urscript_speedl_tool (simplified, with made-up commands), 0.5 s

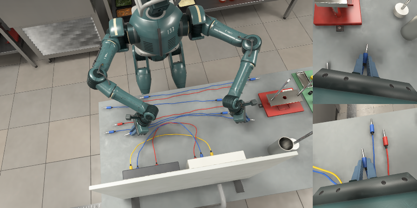R -208 1101 394, -56 81 -16, -29 -1 96, 12. L 405 1100 454, 57 82 -7, -15 1 -99, 12. Base. Camera 1125, -6 89 45, 100 7 0

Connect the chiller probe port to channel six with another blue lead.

right: speedl(in_tool([0.027, -0.008, -0.051, 0.00, 0.00, 0.00]), a=5)
right: rq_move(255)
left: speedl(in_tool([0.026, -0.002, -0.051, 0.00, 0.00, 0.00]), a=5)
left: rq_move(254)
set_base([0.000, 0.000, 0.000])
